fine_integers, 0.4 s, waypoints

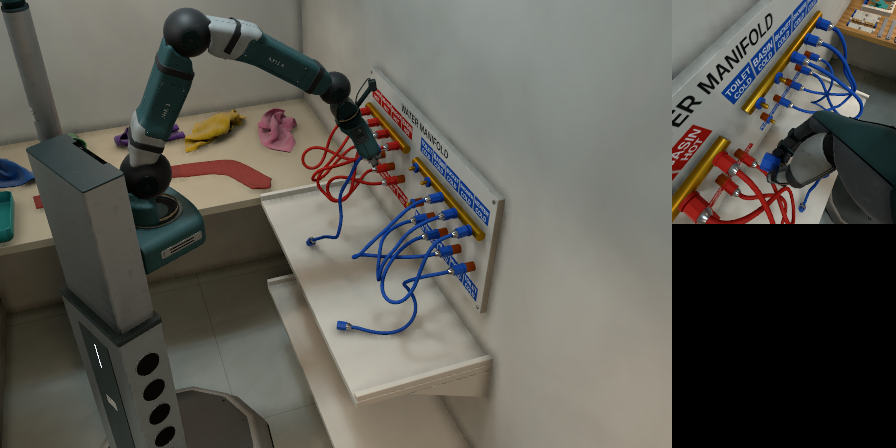R 568 -235 1138, 62 34 -70, -24 -77 -59, 15, tips 13 27 126, 22 58 126, 8 56 125. Base. Camera -603 -1246 2046, 58 56 -59, 70 -72 0
56814,-23550,113752,-24274,5897,-7704,1515,1273,2691,12632,2215,5791,12629,753,5622,12533,0,0,0

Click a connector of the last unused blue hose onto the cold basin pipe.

54066,-29843,101824,-24119,7358,-8146,107,1553,5326,11877,2070,4710,12289,543,4236,11777,1,0,0
